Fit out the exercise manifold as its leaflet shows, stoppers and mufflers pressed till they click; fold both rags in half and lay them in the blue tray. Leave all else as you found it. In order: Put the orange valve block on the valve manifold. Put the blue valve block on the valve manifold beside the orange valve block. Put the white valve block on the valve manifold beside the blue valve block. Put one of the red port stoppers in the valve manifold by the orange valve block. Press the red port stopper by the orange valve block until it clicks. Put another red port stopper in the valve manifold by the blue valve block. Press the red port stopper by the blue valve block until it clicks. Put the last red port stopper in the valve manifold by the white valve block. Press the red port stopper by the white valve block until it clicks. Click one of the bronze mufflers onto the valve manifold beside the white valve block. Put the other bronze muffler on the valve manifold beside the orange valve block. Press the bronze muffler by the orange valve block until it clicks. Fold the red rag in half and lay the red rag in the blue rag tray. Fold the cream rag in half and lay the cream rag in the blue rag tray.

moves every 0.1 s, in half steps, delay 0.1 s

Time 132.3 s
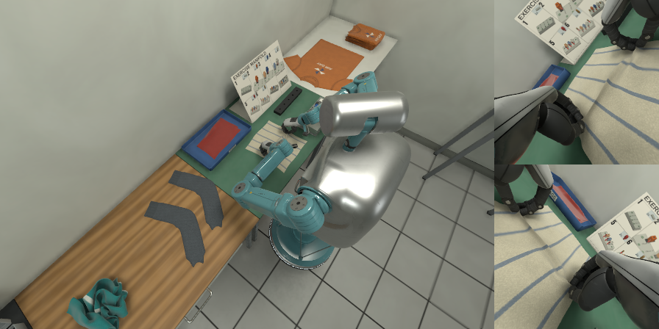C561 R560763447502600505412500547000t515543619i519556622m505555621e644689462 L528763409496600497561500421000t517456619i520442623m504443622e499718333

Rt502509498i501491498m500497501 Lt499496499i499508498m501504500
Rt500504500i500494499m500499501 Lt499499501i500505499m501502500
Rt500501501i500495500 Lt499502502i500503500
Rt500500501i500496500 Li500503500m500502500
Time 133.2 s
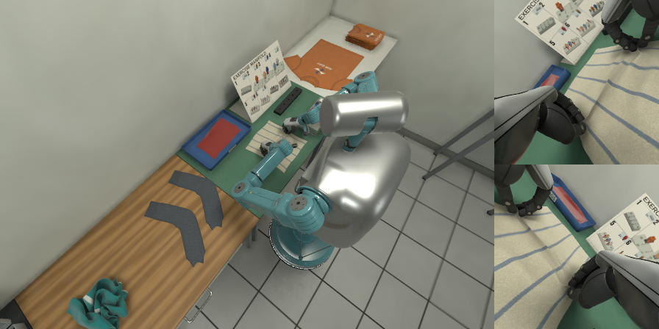C561 R560762447502600505412500547000t515541622i520554625m504553625e644689462 L528763409496600497561500421000t516459622i521445624m504446624e499718333

Rt501504499
R502502500 L500498500
R502496500 L500494500
R502492500 L500490500
R500490500 L500488500
R500484500 L500484500t500496499
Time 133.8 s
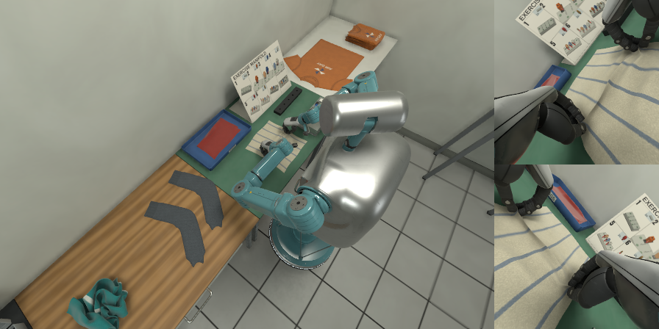C561 R561762447502600505412500548000t516541622i521555625m504552624e644689462 L528762409496600497561500421000t516460622i521445624m504446624e499718334

R500474502 L500474500
R500464502 L500464498
R502456502 L500458498m500502499
R502454500 L500456500
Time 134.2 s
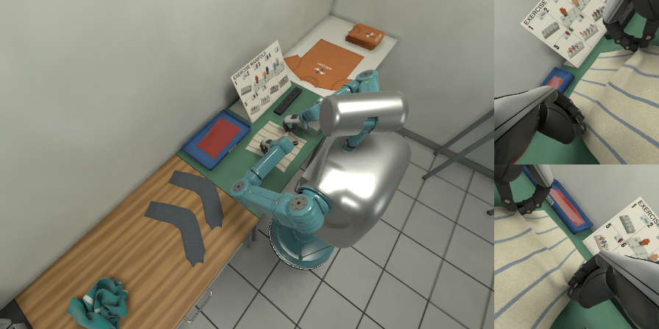C561 R561756447502600505412500548000t516541622i521555625m504552624e645687462 L528756409496600497561500421000t516459622i521445624m504446624e498716334

R502462500 L500462500
R500474500 L500472498
R500486500
hold
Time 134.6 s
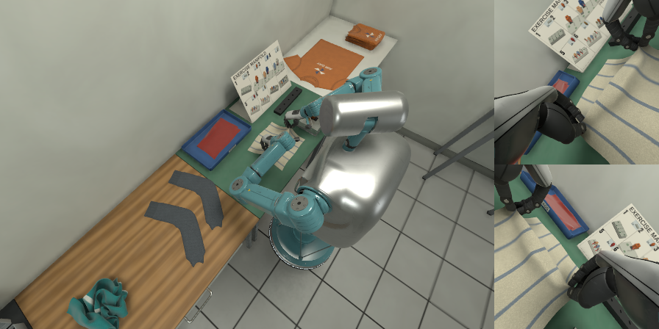C561 R561748447502600505412500547000t516541622i521555625m504552624e647683462 L528748409496600497561500421000t516459622i521445624m504446624e497714336

hold
hold
hold
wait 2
R490478497500500502500 L490476497502498500500e488484501
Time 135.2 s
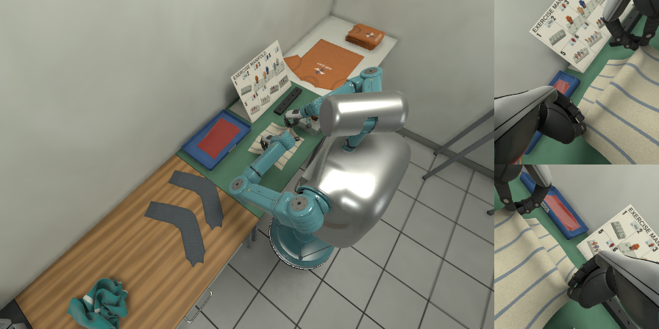C561 R561748447502600505412500547000t516541622i521555625m504552624e647683462 L528748409496600497561500421000t516459622i521445624m504446624e497714336

R479452492500500504500 L479452492504498502500
R467430491502498504500 L471432486504498502500
R461420489502498506500 L467422483506500502500e464454493
R457418487502498506500 L459418483506500504500e447426490
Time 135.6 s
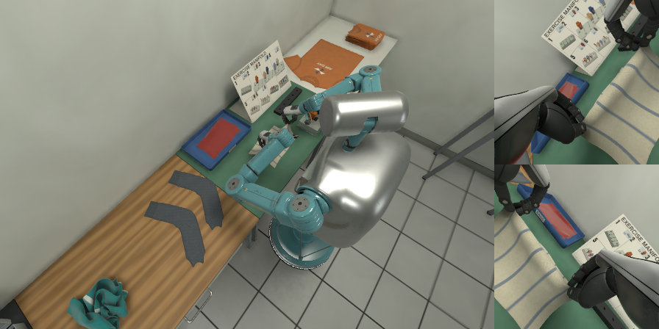C561 R556737446500600505412497547000t516541622i521555625m504552624e645682464 L523737407495600500562503421000t516459622i521445624m504446624e493710336

R451424482501498508500 L449424482506498504500e445420482
R433446481501498508500e429492515 L433444483508498503500e453446460
R417468484501498508500 L417466484508498503500e459472439
R407492487501498508500 L405490483508498503500
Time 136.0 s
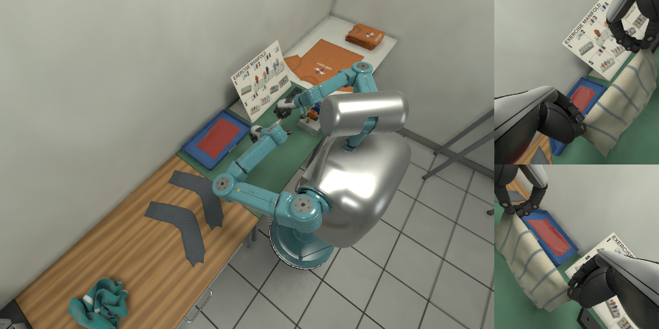C561 R543723443494600506411491546000t516541622i521555625m504552624e633679467 L511723403492600505562509422000t516459622i521445624m504446624e483696331

R402508491501498508500 L403508485508498505500
R400516492503498508500 L403516487508498505500
R400518492503498510500 L401518486508498503500
R400520492501498510500 L399520486508498503500
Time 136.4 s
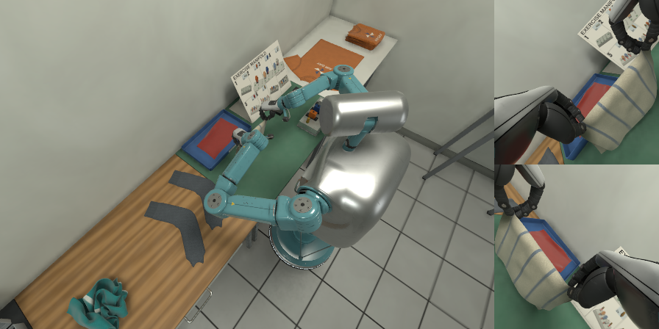C561 R522724441488599508411486544000t516541622i521555625m504552624e614683467 L490724401489599510563515424000t516459622i521445624m504446624e476695315

R402522495501498510500e425518478 L402522491508498505500
R410526503503498510500e436516477 L412526499510498507500
R419532512505500512500e450522478 L421532508510500507500
R430540523505500512500e465528479 L432538519511500509500
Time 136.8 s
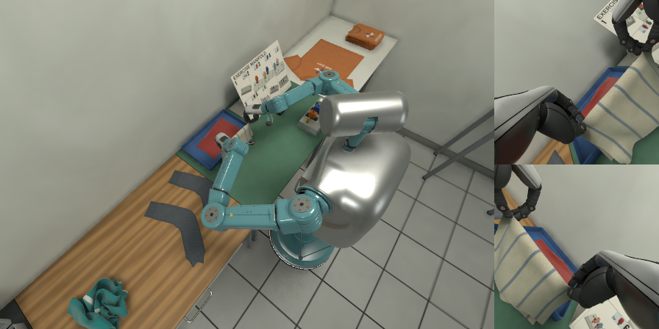C561 R501729440482598509412480543000t516541622i521555625m504552624e598687462 L469729400486598516563522426000t516459622i521445624m504446624e475696303

R439546532507500515500e475532480 L440544528511500509500
R447550538507500515500e483534483 L447546534511500509500
R451552538507500515500e485534481 L451548538511500511500
R453548539507500515500e485532481 L455546539513500511500
